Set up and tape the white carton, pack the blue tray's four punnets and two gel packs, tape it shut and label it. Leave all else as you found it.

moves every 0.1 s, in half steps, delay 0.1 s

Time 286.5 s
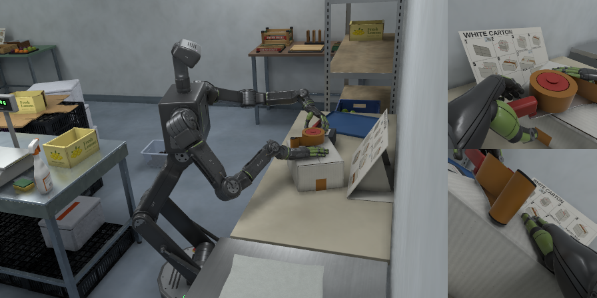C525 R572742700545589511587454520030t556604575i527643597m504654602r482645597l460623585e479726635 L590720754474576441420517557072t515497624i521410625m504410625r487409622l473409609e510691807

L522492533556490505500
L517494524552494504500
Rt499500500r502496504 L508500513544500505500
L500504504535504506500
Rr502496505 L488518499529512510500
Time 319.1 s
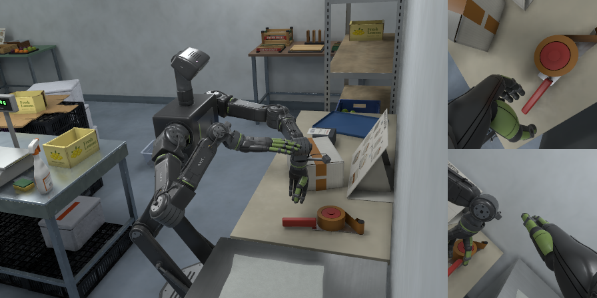C525 R521672578542591499591458496030t558602575i527643598m504653602r483645598l460623585e432685541 L546727606471584455468447422060t515491624i521415625m504416625r487415622l473413609e536670682

Rt480415545i495472520m499465519r504473519l507491510
Rt442414530m499468512r504468518l510485514
Rt449443513i499486507m500480505l508489509
Rt466470499r501489504l504494505
Rl502496503
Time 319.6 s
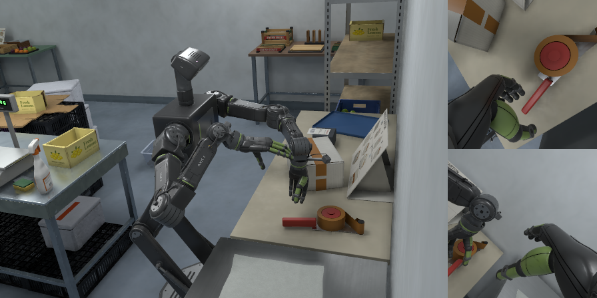C525 R521672578542591499590458496096t529498626i521611622m504610625r487610620l470609599e432685541 L546727606471584455468447422060t515491624i521415625m504416625r487415622l473413609e536670682

Rt494496499
hold
Lt515492501i500490500m500496501
Rt499500500 Lt543469494i502474495m500481502r500489500l499497499
Lt554446478i504457484m500456495r498471497l495489496
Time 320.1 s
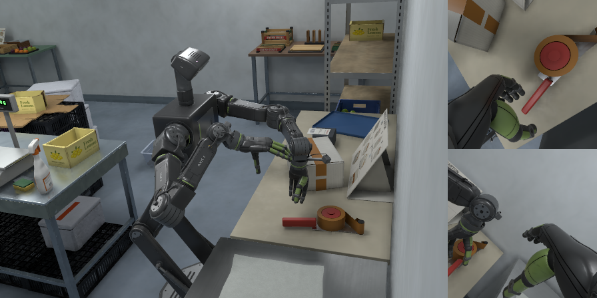C525 R521672578542591499591458496096t516488623i521606624m504607625r487607621l472605602e432685541 L546727606471584455468447422061t519489624i521413625m504415625r487415622l473413609e536670682

Lt537430460i504459480m501448485r496454486l490474486
Lt499432456i503472482m501459481r496455478l489470480
Lt486457470i502487489m501479486r498475485
Li501494493m500490491r499490491
Lt491495499i501494494m500493494r499494494l499496495
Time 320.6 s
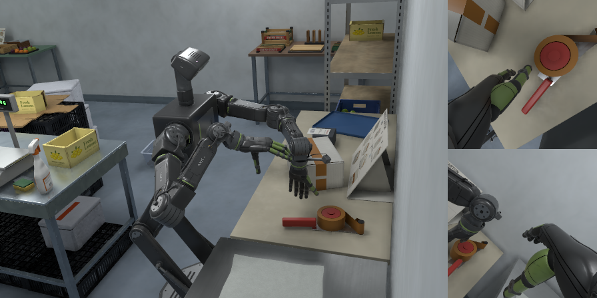C525 R521672578542591499590458496096t515488623i521606624m504607625r487607621l472605602e432685541 L546727606471584455468447422029t565402577i526362603m504355609r483361604l461382590e536670682

R500500502t500505501i500492501m500494500r500493500l500496502 L500496504498504498500t495498500m500495495
R510506501498508498500t500512501i500484501m500488500r500487500l500491505 L506492517497516494500i500498498m500496497
R520510500495516493500t500513501m500489500r500487500 L512488530495532489500i500499499l500499499
R524514501495518493500t500513500i500488500m500488500r500487500l500494503 L515486538494540485500t500499499
R526516501495518493500t500512500i500488500m500488500r500487500l501491503 L517484540492544483500i500501500
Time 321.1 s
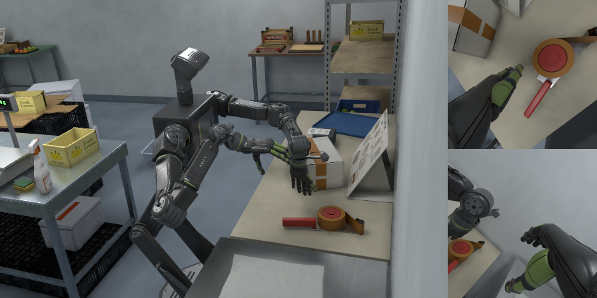C525 R523673577544590495589456492080t515499624i521591625m504596625r488596621l472597606e435687542 L548726609469585457456447427031t555397575i527356597m504346602r482355598l460377585e539669686

R528520499493520491500t500512500i500488500m500488500r500487500l500489502 L519482543490548481500i500501501
R532522498491524491500t500512500i500488500m500488500r500488500l500489502 L518480547490552481500e522482565
R535524496493526491500t500511500i500489500m500488500r500488500l500487500 L520478551491558479500t501500500e521480579
R536522498493526491500t500510500i500495500m500488500r500490500l500488500 L523478555489562476500e517480589
R541526497491528489500t500508500i500496500m500495500r500495500l500490500 L525478559489568474500
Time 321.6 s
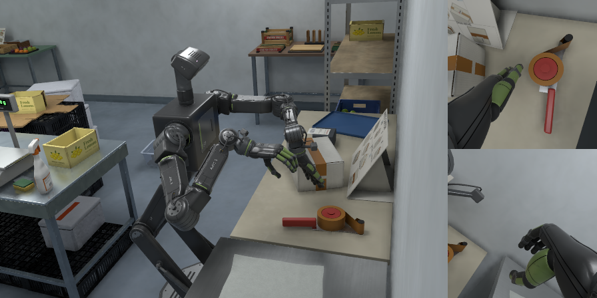C525 R532679576548585480582448477044t515517624i521573625m504578626r488576621l472581609e444694546 L553721621467588465419454462030t556396574i527356597m504346602r482355598l460377585e545665705

R545526497490530487500t500502500m500496500r500497500 L526472564487572472500
R547530498489532489500t500499500i500499500m500499500 L526474566487574472500t498499500
R547530496489534489500t500505499i500496499m500496499 L528472568485578472500
R547530496490532487500t500501500i500499500m500499500 L528474568486580470500
R545530495490532487500t500506499i500497499m500498499 L526474568486578470500t501500500e475498602
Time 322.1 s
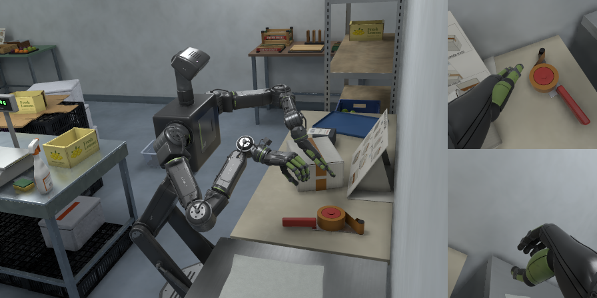C525 R545687573548578460567437460032t515523624i521569625m504570625r488570621l472571609e458703556 L561715638471593477407478529030t556396574i527356597m504346602r482355598l460377585e545663734

R545530495490532487500t500499500i500501500m500501500e547522544 L524474565487574472500
R543526495489530489500 L523474559487568474500
R541524493491528489500i500502501 L523476555487566474500t499500500
R537526494493526489500 L521482555489566474500
R535522494493524489500 L520478553491562477500t498499500
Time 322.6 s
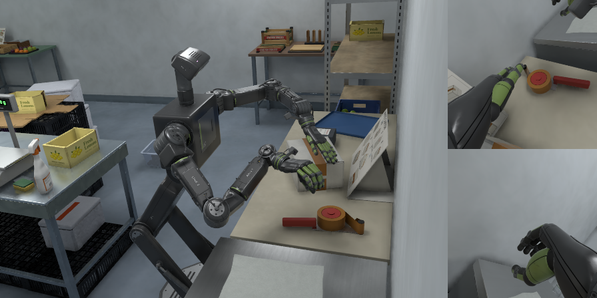C525 R557695571542568440546427450030t515525624i521569625m504570625r488570621l472571609e470709568 L568709655483597481444506583030t558397574i527356597m504346602r482355598l460377585e538664756

R535522494493524491500 L516480548491558479500
R531520496493522491500 L515482542490552481500
R529518495493520491500 L515484540492548481500t499500500
R525516495495518493500 L513484538492544483500
R523516495495516493500 L510486533494540485500
